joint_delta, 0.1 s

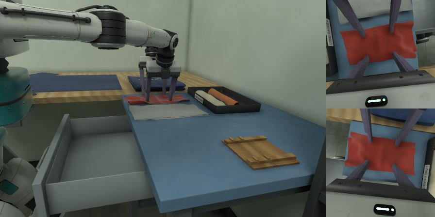R joints 88 -7 -95 35 -72 70 -44, 601 98 844, 4 37 -93, 99 -12 -1, 90. L joints 89 26 -91 49 -75 84 -75, 612 195 844, -3 -25 -97, -99 12 0, 90. Torso joints 290. Base. Camera 274 -734 1087, 37 88 -31, 93 -38 3

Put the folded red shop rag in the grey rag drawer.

R497499499499499498499500 L497500500499499497499500 B500500500
